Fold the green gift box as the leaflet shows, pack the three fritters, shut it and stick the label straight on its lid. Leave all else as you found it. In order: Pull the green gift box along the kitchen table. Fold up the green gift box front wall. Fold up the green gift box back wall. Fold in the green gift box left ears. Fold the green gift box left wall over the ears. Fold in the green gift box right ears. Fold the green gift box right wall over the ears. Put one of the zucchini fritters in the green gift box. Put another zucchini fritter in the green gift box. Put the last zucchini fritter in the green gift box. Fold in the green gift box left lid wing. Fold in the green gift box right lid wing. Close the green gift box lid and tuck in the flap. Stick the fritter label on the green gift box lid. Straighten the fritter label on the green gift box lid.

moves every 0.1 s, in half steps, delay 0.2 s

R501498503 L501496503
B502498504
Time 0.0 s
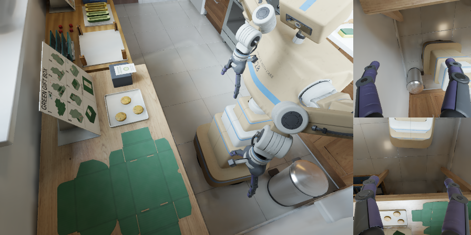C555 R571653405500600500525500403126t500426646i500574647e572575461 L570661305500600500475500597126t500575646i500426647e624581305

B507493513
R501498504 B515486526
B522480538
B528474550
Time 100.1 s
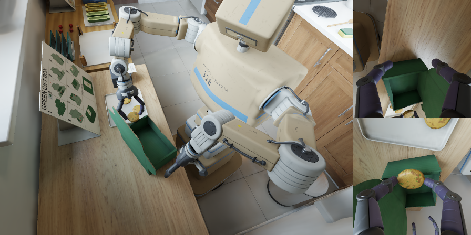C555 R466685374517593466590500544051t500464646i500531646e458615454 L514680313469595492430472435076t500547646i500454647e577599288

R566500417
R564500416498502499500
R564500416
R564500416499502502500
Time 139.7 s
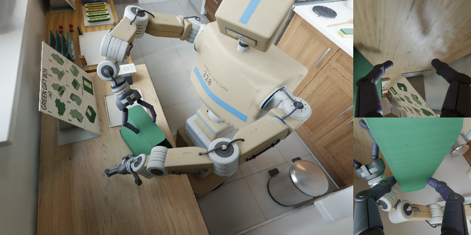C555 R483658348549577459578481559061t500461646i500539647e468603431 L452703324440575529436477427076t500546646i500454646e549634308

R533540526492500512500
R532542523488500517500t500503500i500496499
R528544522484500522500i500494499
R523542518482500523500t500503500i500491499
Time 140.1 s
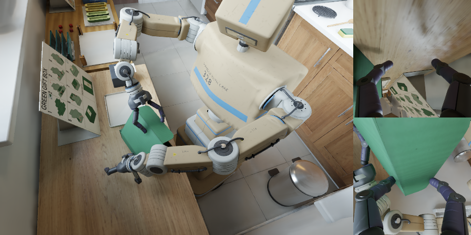C555 R490667353543578454579492560068t500459646i500543647e462610441 L451703325440575529436477427076t500546646i500454646e548634309

R517538512482500523500t500503500i500489499
R509530505484498522500
R499524497491498514500
R489518490
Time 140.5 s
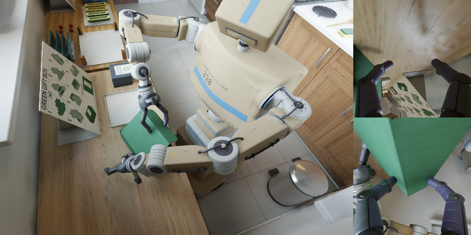C555 R494675356529577443579515560059t500462646i500538646e459616448 L451703325440575529436477427076t500546646i500454646e548634309

R491510490
hold
hold
Rt500500499
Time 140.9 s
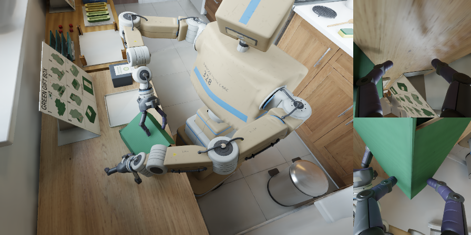C555 R492679354526577441578520560059t500462646i500537646e459619448 L451703325440575529436477427076t500546646i500454646e548634309

hold
Ri500497500
R502496501i500498500
Rt500501501
R502498501
hold
R503500497499500502500i500499500 L506496500
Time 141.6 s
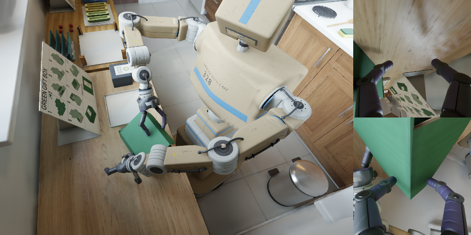C555 R492678354526577441578519560059t500461646i500537646e459619448 L451703325440575529436477427076t500546646i500454646e548634309

R501500492500500500500 L508496501
R492502485504500493500
R483506482508500490500 L506496502
R482512485508502490500
R491516490
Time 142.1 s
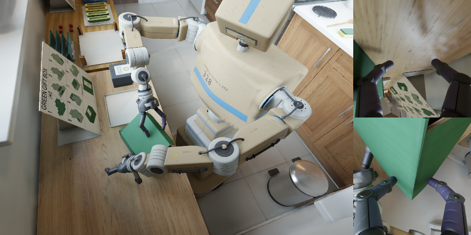C555 R491679353528577442578517560061t500462646i500539646e459619447 L452703325440575529436477427075t500546646i500455647e549634308

R503522499499500502500i500495500 Li500498500
R510524508i500494500
R517518512506502494500t500499500i500492500
R522512516514502484500 Li500497500
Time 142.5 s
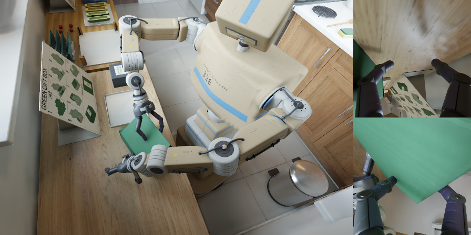C555 R489682351531577445579512561063t500462646i500542647e459621444 L452703325440575529436477427074t500546646i500455647e549634308

R523516518517500480500i500494500
R522520516515498482500t500503500 Li500499500
R513524511t500504500 Li500501500
R508524507t500505499i500499499
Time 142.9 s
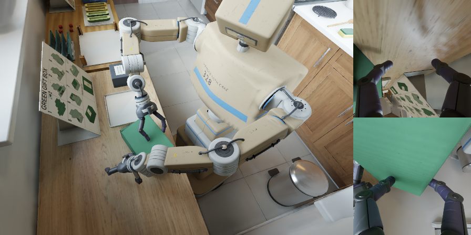C555 R492686354537578450580501560062t500458646i500536647e459623444 L452703325440575529436477427077t500546646i500453647e549634308

R505514504503500499500i500503500
R506502502t500503500i500504500
Rt500503500
hold
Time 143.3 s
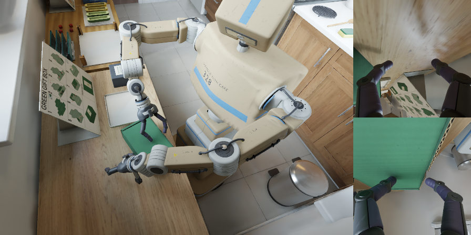C555 R494690355541578452579496561057t500461645i500535646e459626443 L452703325440575529436477427076t500546646i500454647e549634308

hold
hold
Rt500503501 L506496502
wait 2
Rt500503500
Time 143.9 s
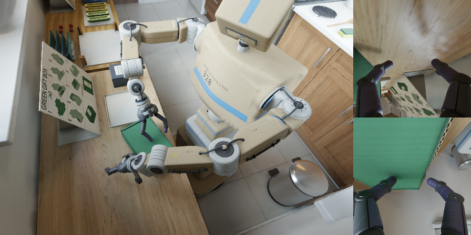C555 R494690355540578452579496561060t500461646i500537647e459625443 L452703325440575529436477427076t500546646i500454647e549634308

hold
R504500501t500506500i500496500 L504496499t500497500i500503500
R499478508t500513500i500488500 L513482492t500489500i500512500
R492452518500500500500i500488500 L525466481t500489500
R482444534494500506500t500512500i500488500 L531448477t500489500i500512500
R474452552487498515500t500506500i500495500 L534436474503502499500t500488500i500512500
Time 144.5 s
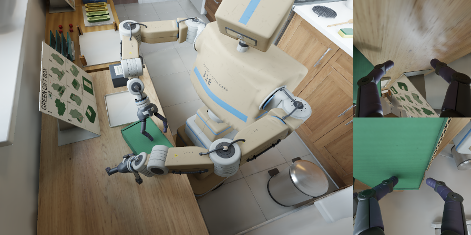C555 R493688356541578453579496561050t500467647i500533647e459625444 L453701324440575529436477427068t500542646i500457647e550633306

R467460567482498521500t500504500i500495500 L539424479504504495500t500488500i500512500
R464466570480498523500t500504499i500495499e496486600 L543422491501506490500t500488500i500513500
R463468572480496523500t500501500i500497500 L548428514499510483500t500498499i500504499
R465470573480496523500 L554440539500516475500t500490497i500516495
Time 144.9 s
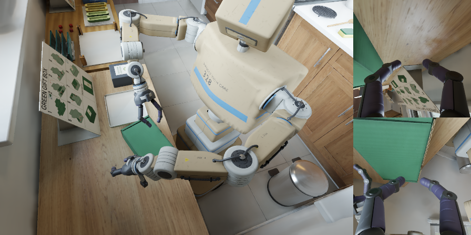C555 R487678366533577446579509561028t500478646i500523647e457620459 L460689318441575530435478427037t500527646i500472647e557625297

R462470574479498525500t500499500 L558448553500518468500t500498500i500504499
R464470570479498525500 L558454560500518468500t500489497i500516495
R478480545487498515500 L541470541499512478500t500501501i500497502
R495492515496498505500 L520488517t500496499i500506499
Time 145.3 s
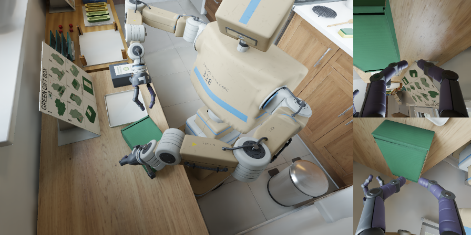C555 R478671382519572434574534558024t500480646i500520647e461619484 L471675325458584535425489434015t500517644i500485644e557612299

L508498503501502496500t500503502i500494503
hold
hold
hold
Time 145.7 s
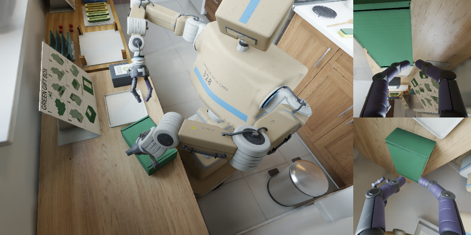C555 R475669388515569430570543557024t500479646i500520647e464620492 L476672330468587536421496438009t500514644i500489645e555608302

hold
hold
R502496494
hold
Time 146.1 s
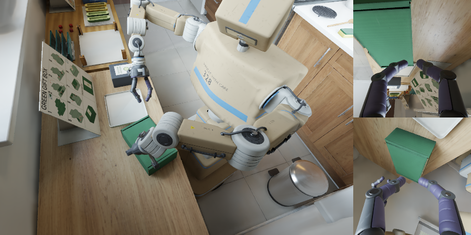C555 R475669388515569430570542557024t500479646i500520647e464620493 L476672330468588536421497439016t500517646i500484646e555607303

hold
hold
B499499496
B496496484
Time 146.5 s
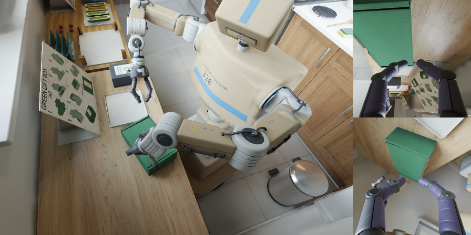C555 R475669388515570430570542557024t500479646i500520647e464620492 L476672330468588536421497439016t500517646i500484646e555607303

B491492467
B487489451
B485487443
B484487442
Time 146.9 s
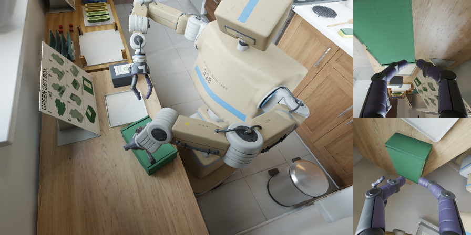C555 R475669395512570429573542553024t500479646i500520647e469620501 L473672338470587538418497443016t500517646i500484646e550607306

B485488445
B489490458
B494494475
hold
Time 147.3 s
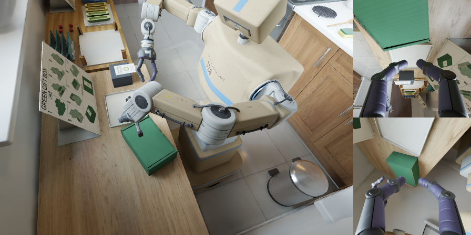C555 R476669422499569428581542540024t500479646i500520647e488620526 L465672366477588542409497458016t500517646i500484646e535607321

hold
hold
hold
R479500537494500513500 L517496461500492500500
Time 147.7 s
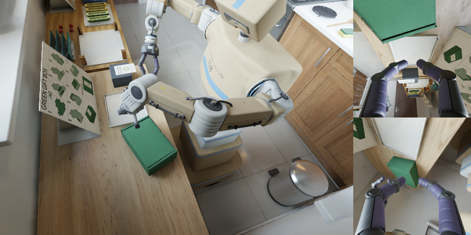C555 R477669428496570428583542536024t500479646i500520647e494620531 L463672372479588544408497462016t500517646i500484646e532607325

R456504569490500524500 L527498418500486500500
R450504578489500528500 L534498404500484500500
R449506582486500529500 L534498404500484500500
R447506583486500529500 L533498403500484500500
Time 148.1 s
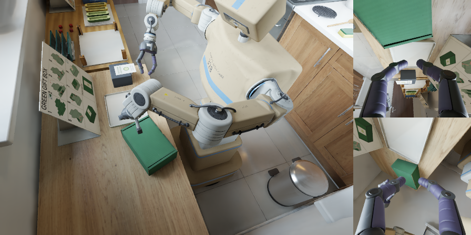C555 R472670436490566426579551535024t500479646i500520647e501623539 L466672364476588542410497457016t500517646i500484646e536608317

R447506583488500530500 L532498405500482500500
R453506577487500527500 L532498405500482500500
R460506569487500527500 L529498413500486500500
R469506559487500532500 L518498445500492500500
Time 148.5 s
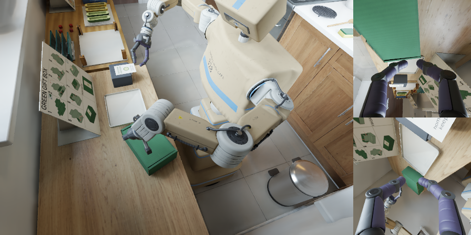C555 R460671454477555420565570529024t500479646i500520647e516627550 L472672342470587539417496445016t500517646i500484646e547609302

R483506549485500531500 L508498482
R495506540485500531500
R506508532485500531500
R513508523485500531500
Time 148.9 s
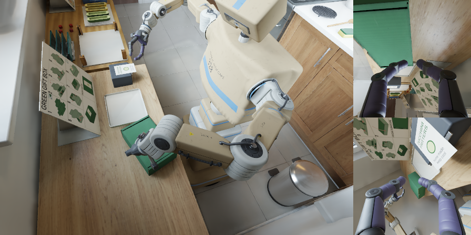C555 R453672467467540415548585521024t500479646i500520647e525627554 L476672330468587537421496439016t500517646i500484646e553610297

R514506520485500533500
R515506518485500533500
R514506520483500532500
R514506520483500530500
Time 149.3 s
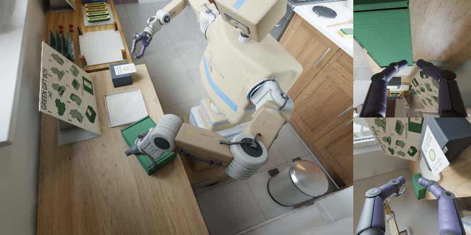C555 R454674473460522411526596512024t500479646i500520647e529627555 L476672330468587536421496439016t500517646i500484646e553610297

R513506517486500529500
R512502508491500520500
hold
hold
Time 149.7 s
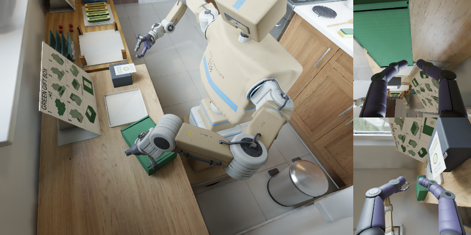C555 R457676478457503410503600502024t500479646i500520647e525631554 L476672330468587536421496439016t500517646i500484646e553610297

hold
hold
hold
hold
L500498500
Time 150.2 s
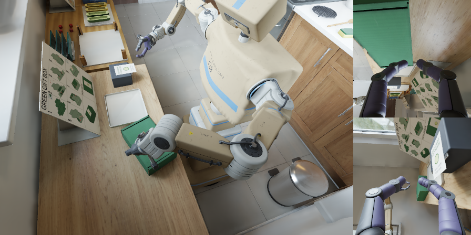C555 R457676478457500410500600500024t500479646i500520647e524631553 L476672330468587536421496439016t500517646i500484646e553610297

hold
hold
hold
R500532500500498500500
R497566497
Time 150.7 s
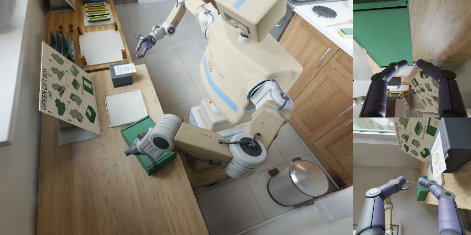C555 R457676478457500410500600500024t500479646i500520647e524631553 L475672330468587536421496439016t500517646i500484646e553610297

R497572491
R497562484
R492538474
R487516464500500500500
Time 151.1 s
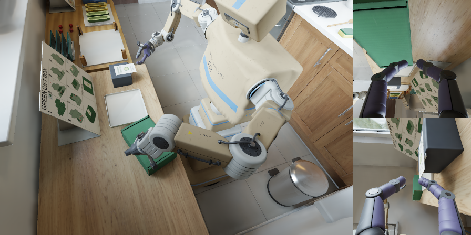C555 R456689477458500409500600500024t500479646i500520647e515639548 L475672330468587536421496439016t500517646i500484646e553610297

R484504459
R484498461
R491496476
hold
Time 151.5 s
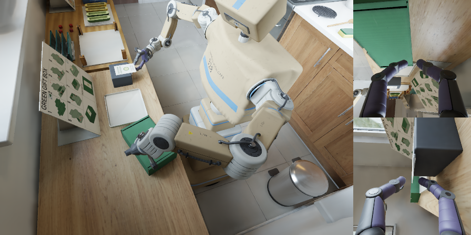C555 R453693469458500409500600500024t500479646i500520647e509645543 L475672330468587536421496439016t500517646i500484646e553610297

hold
hold
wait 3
R502496501
hold
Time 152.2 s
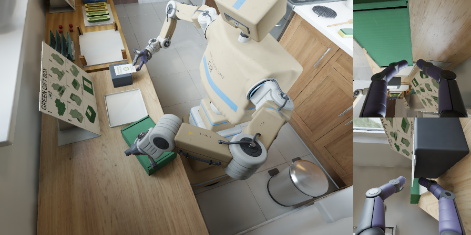C555 R452693468458500409500600500024t500479646i500520647e508645542 L475672330468587536421496439016t500517646i500484646e553610297

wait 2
Rt500505500i500495500
hold
Rt500505500i500495500
Rt500505500i500495500
Rt500505500i500495500
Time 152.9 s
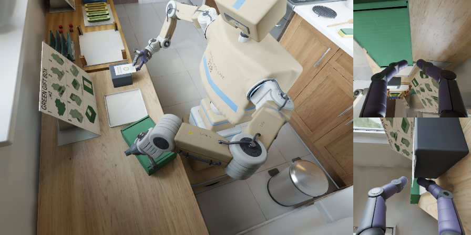C555 R452693468458500409500600500016t500484646i500516647e508645542 L475672330468587536421496439016t500517646i500484646e553610297

Rt500505500i500494500
Rt500505500i500494500
Rt500505500i500494500
Rt500503500i500497500
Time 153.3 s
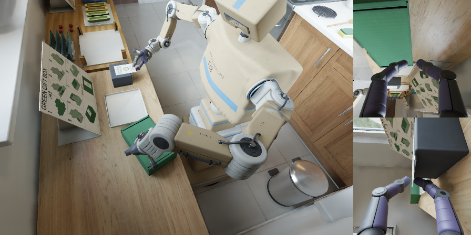C555 R452693468458500409500600500004t500490646i500510647e508645542 L475672330468587536421496439016t500517646i500484646e553610297

Rt500506497i500490495
Rt500514492i500479488
Rt500520488i500469480
R502490501i500470481
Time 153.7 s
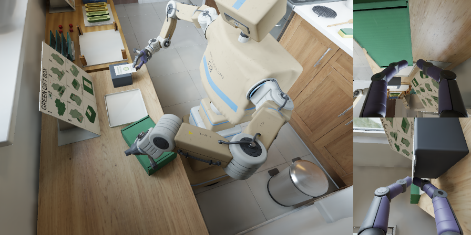C555 R452693468458500409500600500000t500493646i500507647e508645542 L475672330468587536421496439016t500517646i500484646e553610297

R504478501
R504466501i500472482
R504458501
R502452501i500472483
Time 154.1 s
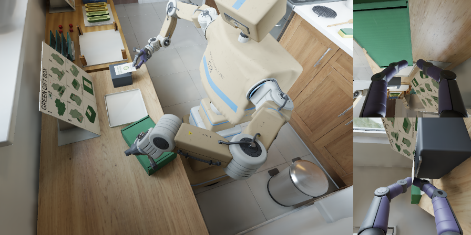C555 R452690468458500409500600500000t500494645i500505646e509644543 L475672330468587536421496439016t500517646i500484646e553610297

R501446503
R507442504
R514438509
R520448490500496500500
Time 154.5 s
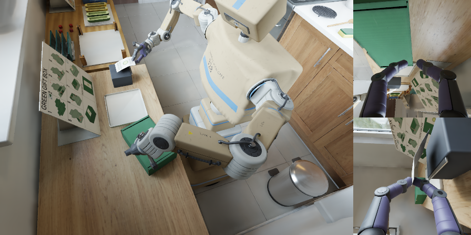C555 R452680468458500409500600500000t500494645i500505646e514637548 L475672330468587537421496439016t500517646i500484646e553610297

R526472448501494498500
R528488417501492498500
R533496403503492497500
R534496404503492497500
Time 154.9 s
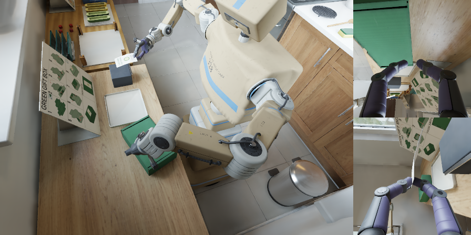C555 R456672462460501408501600500000t500494645i500505646e520632551 L476672330468587536421496439016t500517646i500484646e553610297

R535496402501492496500
R535496402501492496500
R533496401503492497500e442518453
R533496403503492499500e439516448
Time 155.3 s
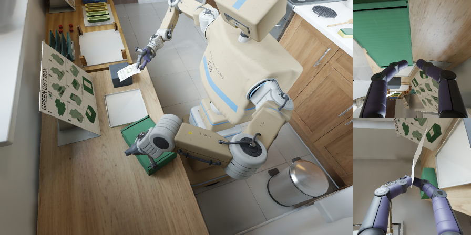C555 R463672440466503406504600502000t500494645i500505646e512635547 L476672330468587536421496439016t500517646i500484646e553610297

R533496401503492499500
R534496406501492496500
R534496406501492496500
R533498403503492497500
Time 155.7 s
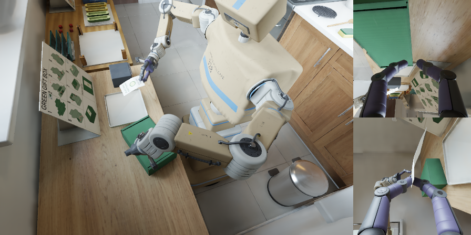C555 R470672418472505404505600503000t500494645i500505646e499640535 L475672330468587536421496439016t500517646i500484646e553610297

R533498401503492497500e451516414
R532498405503492497500e459514410
R530498411503494499500e468514413
R531502413501494496500e474514413
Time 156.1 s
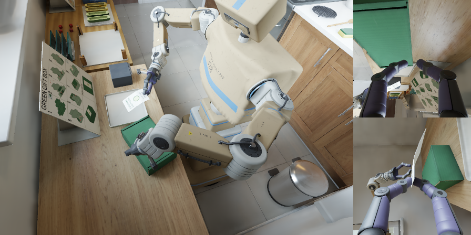C555 R476672397478507403508600505000t500494645i500505646e488645519 L475672330468587536421496439016t500517646i500484646e553610297

R530506417501494496500
R528510423503494499500
R524514428503494499500
R524516430501494496500
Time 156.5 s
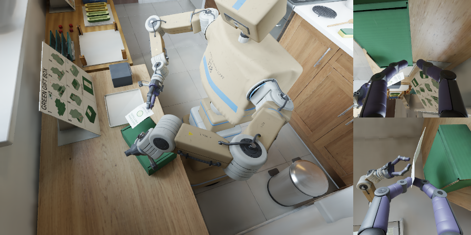C555 R482673377483508402509599507000t500494645i500505646e482649500 L476672330468587537421496439016t500517646i500484646e553610297

R523516432501494498500
R518512451501496498500
R510506478
hold
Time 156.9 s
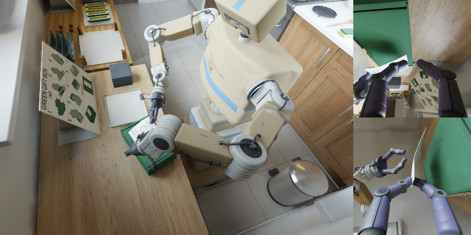C555 R487677361488509401511599508000t500494645i500505646e482653484 L476672330468587537421496439016t500517646i500484646e553610297

hold
hold
R501496503
hold
R501496504
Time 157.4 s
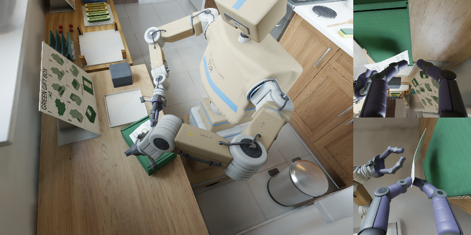C555 R488678360489510401511599508000t500494645i500505646e482654481 L476672330468587537421496439016t500517646i500484646e553610297

R500498506
hold
hold
hold
R502512501503500497500e498494493 L506514525505498504500
